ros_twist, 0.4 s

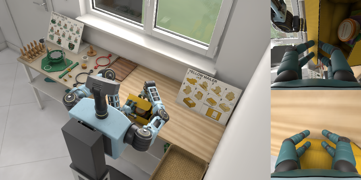R 593 23 70, 17 21 -96, 3 -98 -21, 30, tips 18 -23 131, 19 23 131, -19 23 131, -19 -23 131. L 433 35 173, 99 3 -15, -15 -1 -99, 0, tips 19 4 130, 19 -10 128, -19 -11 129, -19 4 129. Base. Camera -536 -534 1492, 60 34 -72, 52 -85 3

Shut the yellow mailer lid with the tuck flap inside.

right_twist: {linear: {x: 0.007, y: -0.014, z: 0.088}, angular: {x: -0.31, y: 0.03, z: 0.01}}
right_gripper: {position: 0.030}
right_thumb: {thumb_x: 0.000, thumb_y: 0.000, thumb_z: 0.000}
right_index: {index_x: 0.000, index_y: 0.000, index_z: 0.000}
right_middle: {middle_x: 0.000, middle_y: 0.000, middle_z: 0.000}
right_ring: {ring_x: 0.000, ring_y: 0.000, ring_z: 0.000}
left_twist: {linear: {x: 0.000, y: 0.000, z: 0.000}, angular: {x: 0.00, y: 0.00, z: 0.00}}
left_gripper: {position: 0.000}
left_thumb: {thumb_x: 0.000, thumb_y: -0.001, thumb_z: -0.002}
left_index: {index_x: 0.000, index_y: -0.002, index_z: 0.002}
left_middle: {middle_x: 0.000, middle_y: 0.000, middle_z: 0.000}
left_ring: {ring_x: 0.000, ring_y: 0.000, ring_z: 0.000}
cmd_vel: {linear: {x: 0.000, y: 0.000}, angular: {z: 0.000}}
